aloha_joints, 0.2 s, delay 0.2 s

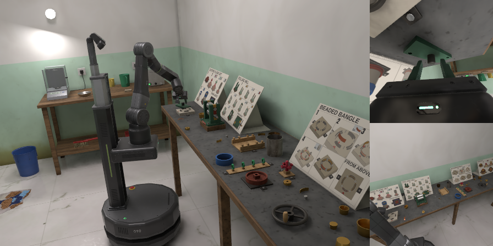R joints -47 23 101 51 27 109, 368 388 43, 14 67 -73, -98 21 0, 46. Torso joints 314. Base. Camera 347 -2071 688, 1 95 -32, 100 -4 -8
[-0.824, 0.395, 1.764, 0.890, 0.470, 1.900, 0.42, 0.314, 0.000, 0.000, 0.000]

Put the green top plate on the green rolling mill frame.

[-0.829, 0.431, 1.753, 0.928, 0.451, 1.861, 0.42, 0.314, 0.000, 0.000, 0.000]
